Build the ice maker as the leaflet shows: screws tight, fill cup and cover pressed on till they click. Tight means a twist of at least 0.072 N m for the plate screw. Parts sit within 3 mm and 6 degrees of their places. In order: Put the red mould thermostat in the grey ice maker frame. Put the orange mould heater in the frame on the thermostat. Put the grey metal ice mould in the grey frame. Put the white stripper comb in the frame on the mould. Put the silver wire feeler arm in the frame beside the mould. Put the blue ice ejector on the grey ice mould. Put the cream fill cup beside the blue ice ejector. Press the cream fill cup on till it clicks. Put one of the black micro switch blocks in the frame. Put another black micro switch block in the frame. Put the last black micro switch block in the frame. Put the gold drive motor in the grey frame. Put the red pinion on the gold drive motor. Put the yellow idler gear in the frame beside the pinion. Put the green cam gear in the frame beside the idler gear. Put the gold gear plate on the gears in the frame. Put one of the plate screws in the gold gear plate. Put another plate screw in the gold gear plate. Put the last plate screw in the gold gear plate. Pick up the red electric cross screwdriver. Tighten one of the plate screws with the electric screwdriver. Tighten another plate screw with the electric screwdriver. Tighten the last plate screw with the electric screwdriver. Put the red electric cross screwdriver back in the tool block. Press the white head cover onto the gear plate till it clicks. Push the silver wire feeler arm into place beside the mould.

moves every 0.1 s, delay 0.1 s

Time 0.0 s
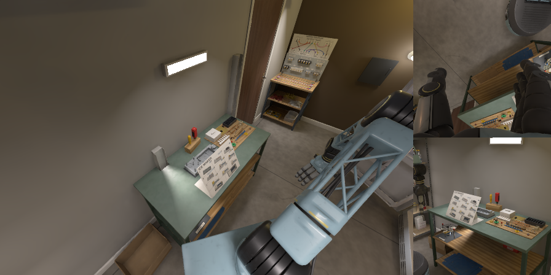C543 R671722393500600500403500477152t500408676i530590678m500590678r470590678e627563335

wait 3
Re499501499
R500499500
Re497502497
Re497503496
Re497505496
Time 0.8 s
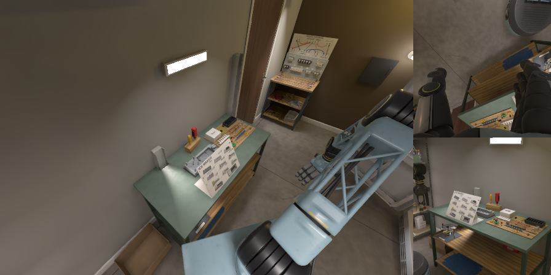C543 R671719393500600500403500477152t500408676i530590678m500590678r470590678e626561334

Re496503496
Re496504496
Re496506495
R499499500e495506494
Re494507494
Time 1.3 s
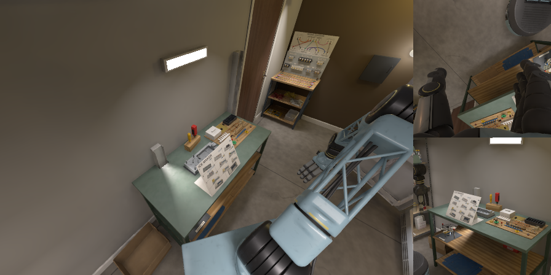C543 R671713393500600500403500477152t500408676i530590678m500590678r470590678e624557332

Re494507494
Re494509494
Re494509493
Re494510493
Re493510493
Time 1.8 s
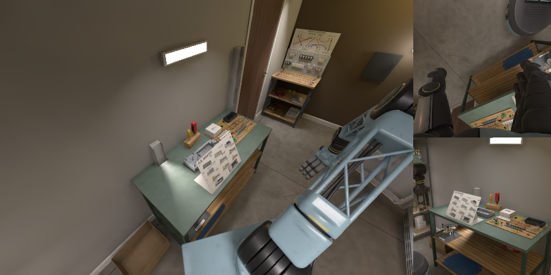C543 R671703393500600500403500477152t500408676i530590678m500590678r470590678e621551329

Re493511493
Re493511493
Re493511493
Re493511493
Re493512493
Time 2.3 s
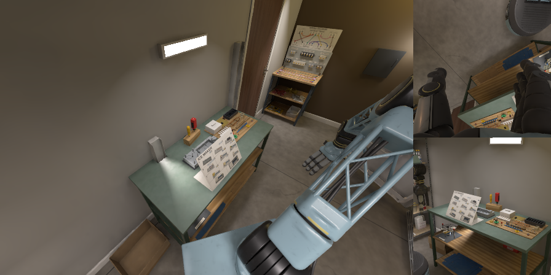C543 R671691393500600500403500477152t500408676i530590678m500590678r470590678e618545326

Re493512493
Re493512494
Re493512494
Re493512494
Re493513494
